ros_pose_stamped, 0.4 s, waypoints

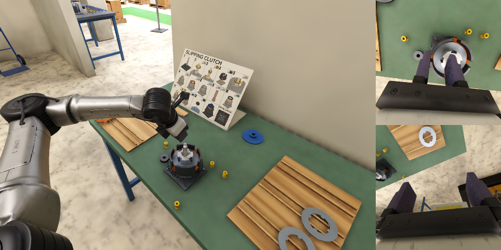R 534 1 437, 0 0 -100, 0 -100 0, 94. L 415 486 172, 41 13 -90, 25 -97 -3, 29. Base. Camera 204 72 611, 39 65 -65, 86 -52 0
right_pose: {position: {x: 0.5338, y: 0.0010, z: 0.4365}, orientation: {x: -1.000, y: 0.000, z: 0.000, w: 0.000}}
right_gripper: {position: 0.0940}
left_pose: {position: {x: 0.4148, y: 0.4861, z: 0.1716}, orientation: {x: -0.968, y: -0.119, z: -0.217, w: 0.041}}
left_gripper: {position: 0.0290}
base: {forward: 0.0000, left: 0.0000, turn_left: 0.000}

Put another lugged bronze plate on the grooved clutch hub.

left_pose: {position: {x: 0.3545, y: 0.6110, z: 0.1570}, orientation: {x: -0.931, y: -0.272, z: -0.236, w: 0.060}}
left_gripper: {position: 0.0400}
base: {forward: 0.0000, left: 0.0001, turn_left: 0.000}
